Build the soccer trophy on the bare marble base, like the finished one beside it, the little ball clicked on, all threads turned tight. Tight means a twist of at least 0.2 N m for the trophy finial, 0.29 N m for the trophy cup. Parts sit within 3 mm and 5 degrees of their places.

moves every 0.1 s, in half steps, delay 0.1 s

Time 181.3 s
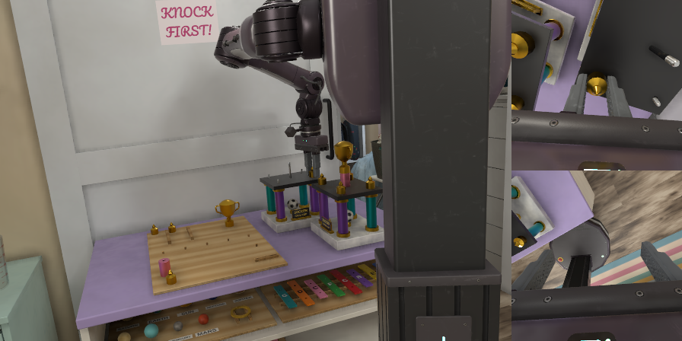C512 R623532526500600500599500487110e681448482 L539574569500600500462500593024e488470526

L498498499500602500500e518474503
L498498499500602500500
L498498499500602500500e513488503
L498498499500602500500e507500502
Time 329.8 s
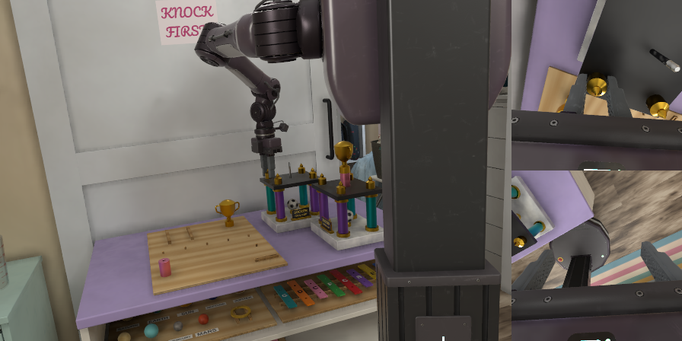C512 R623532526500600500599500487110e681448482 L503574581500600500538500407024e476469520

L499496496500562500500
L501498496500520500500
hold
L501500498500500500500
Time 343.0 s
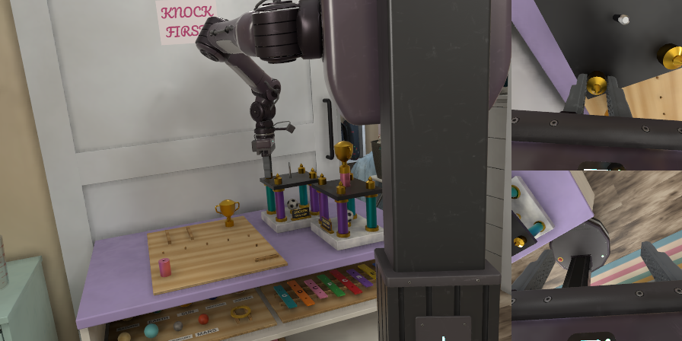C512 R623532525500600500599500487110e681448482 L503574581500600500482500402029e477467521

hold
L501494496500500500504
L498468494500496500500
L492442488500490500500
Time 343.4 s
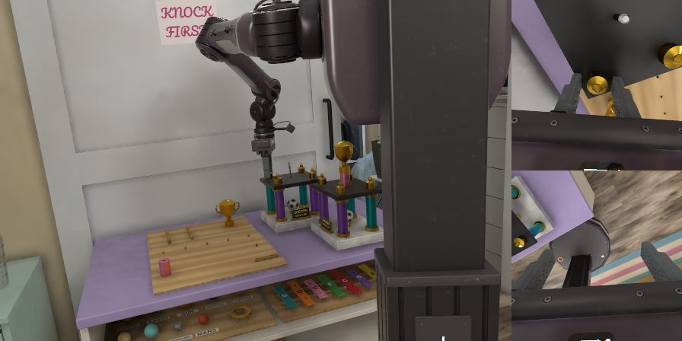C512 R623532526500600500599500487110e681448482 L503573581500600500482500402038e476465520

L475442461500482500500e454480469
L454456438500474500500e431498453
L440486425500468500500
L435514421500466500500
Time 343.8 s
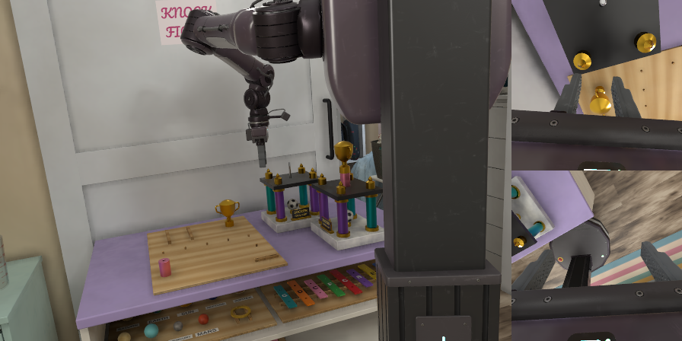C512 R623532525500600500599500487110e681448482 L496562572500600501498501400038e462463509

L439528423498466501500
L444532426498464501500
L447530429500464500500
L450528431500464500500
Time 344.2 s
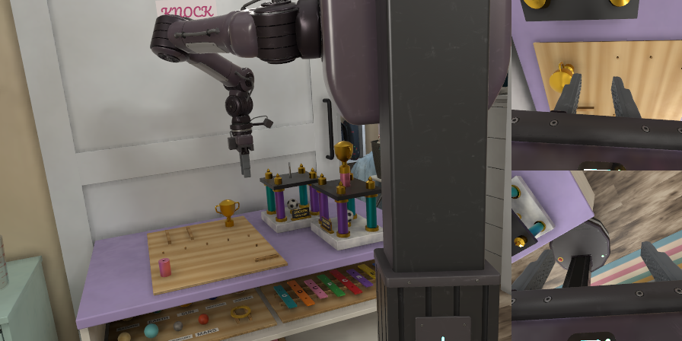C512 R622532526500600500599500487110e681448483 L482568556500600500525500403038e449468494

L448528431500464500500
L448528431500464500500
L450528433500464500500
L451528435500464500500
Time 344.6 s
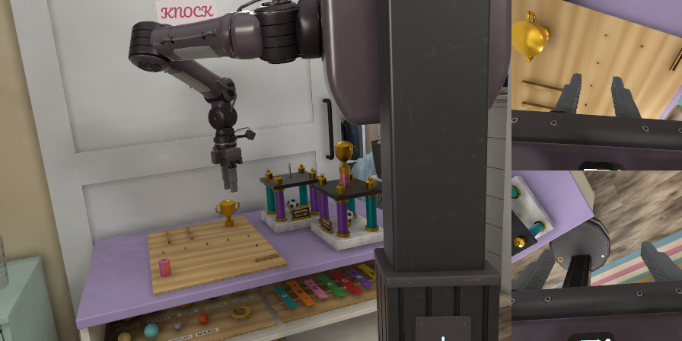C512 R622532525500600500599500487110e681448483 L471575541500600500551500414038e441474478

L451528435500466500500
L451528435500466500500
L448528433500464500500
L448528431500464500500
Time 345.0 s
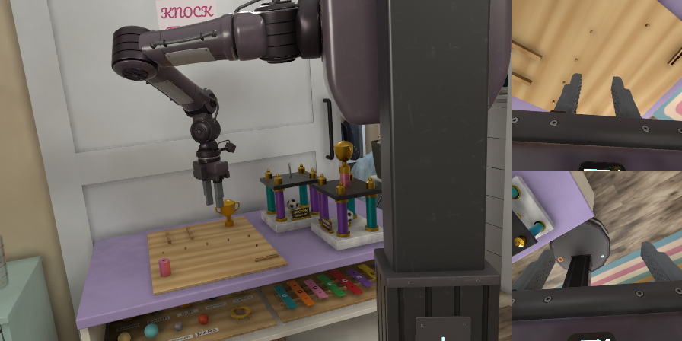C512 R623532526500600500599500487110e681448483 L459582527500600500573500431038e438477462

L448528431500464500500
L445530428500464500500e500498446
L442532425500466500500e502494448
L441534423500466500500e505498449
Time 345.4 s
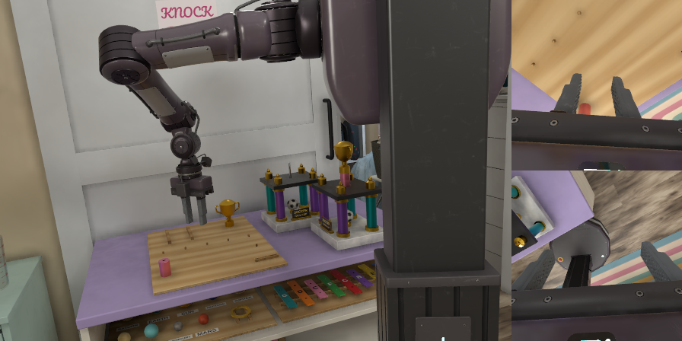C512 R622532525500600500599500487110e681448483 L447589511501600500589499454038e438477448

L442532425501468502500e507500448
L445530428501472502500e507502459
L455524442500480500500e506500469
L469516457500488500500e504504484
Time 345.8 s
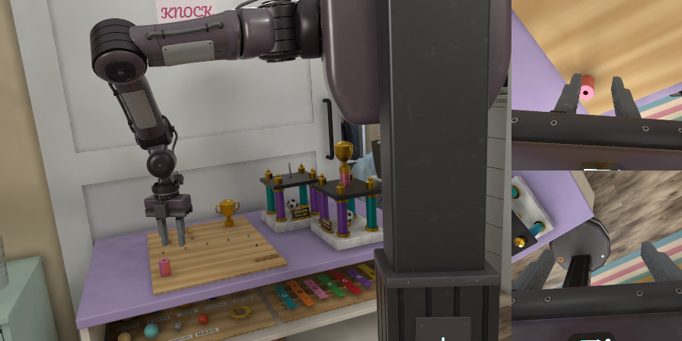C512 R622532525500600500599500487110e680448483 L434596495500600500597500476038e439478438

L485508477500494500500
hold
hold
hold
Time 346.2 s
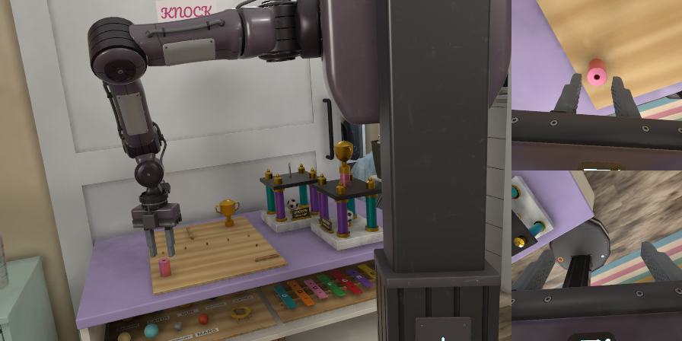C512 R623532526500600500599500487110e680448483 L431598491500600500598500480038e440478437

hold
hold
L501512498
L499528498e493498533
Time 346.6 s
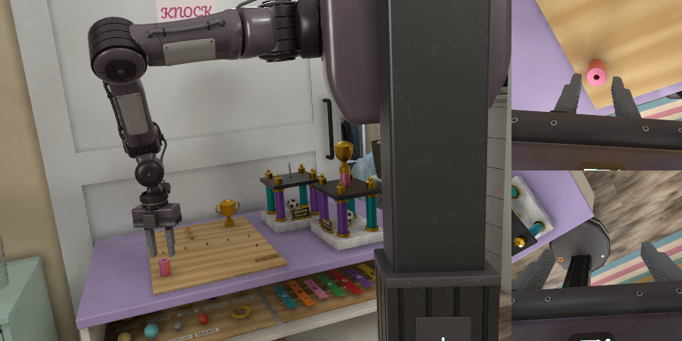C512 R623532525500600500599500487110e680447483 L431599491500600500598500480038e439478438

L500534500501500502500e490494548
L501534498e492492548
L501526498e493494543
L501516498
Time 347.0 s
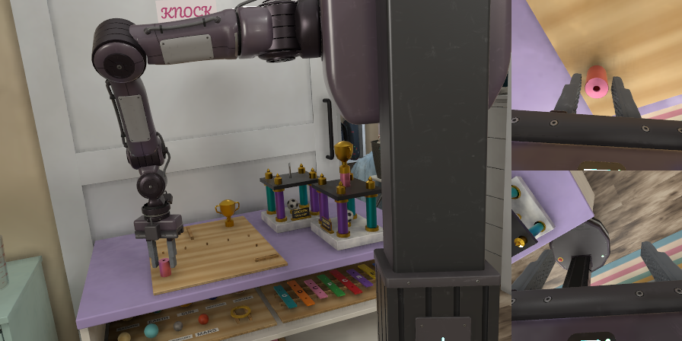C512 R622532526500600500599500487110e680448483 L430607491500600500598500480038e438476447

hold
hold
L499498498500500500482
hold
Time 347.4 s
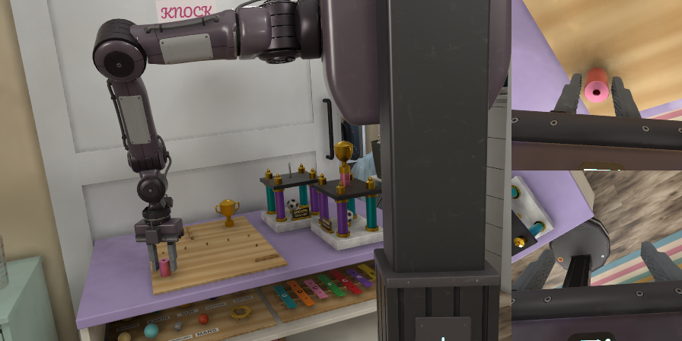C512 R623532525500600500599500487110e681448483 L430608491500600500598500480038e438476449

hold
L501498498
hold
hold
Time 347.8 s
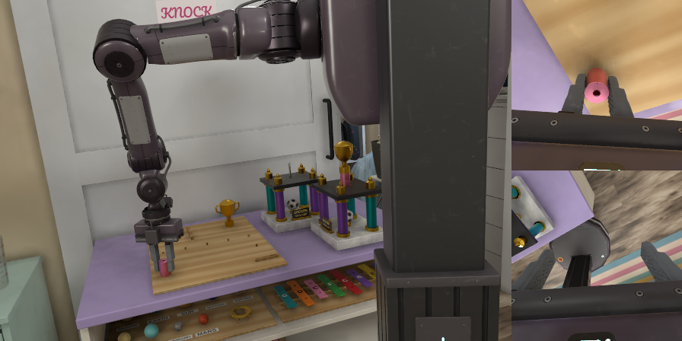C512 R623532526500600500599500487110e680448483 L430608491500600500598500480027e438476449

hold
L501498498500500500493
L502498499500500500504
hold
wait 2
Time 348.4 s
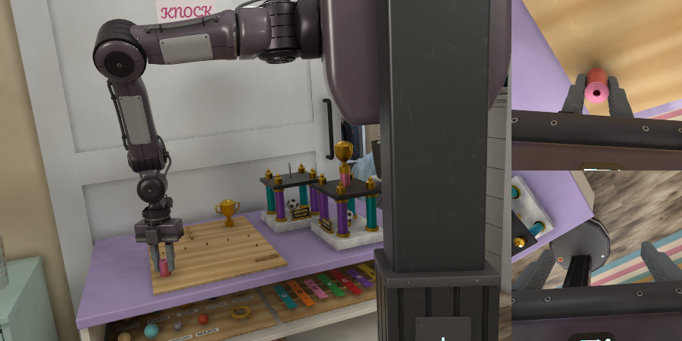C512 R623532526500600500599500487110e680448483 L431608491500600500598500480027e438476449

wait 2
L505470505e499490488
L513444517e501484475
L533446543
L550456569
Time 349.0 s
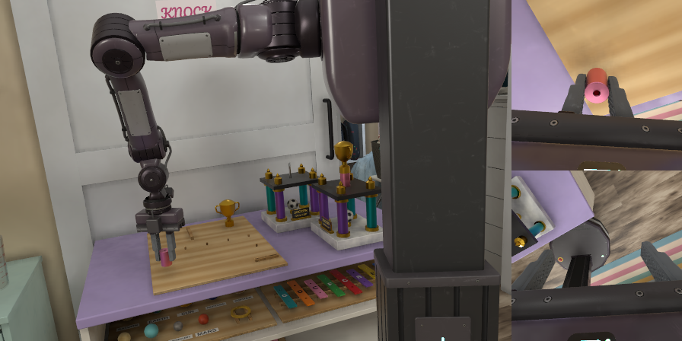C512 R622532525500600500599500487110e681447483 L434599496500600500598500480027e438474446

L557460580
L560460581500498500500
L561460577
L561460572
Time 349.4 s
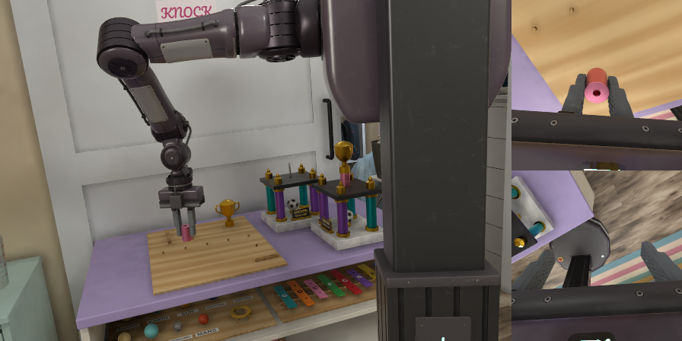C512 R622532526500600500599500487110e680447483 L447591514500600500598500481027e437475456

L563460572
L567460571
L569460570
L571458570500498500500
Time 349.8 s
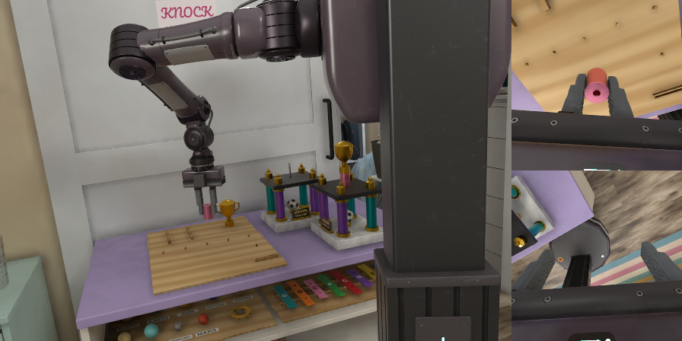C512 R623532526500600500599500487110e681447483 L461582531500600500598500481027e439476470

L572458567
L574460565
Re498500501 L575460560e532488580
L575458560
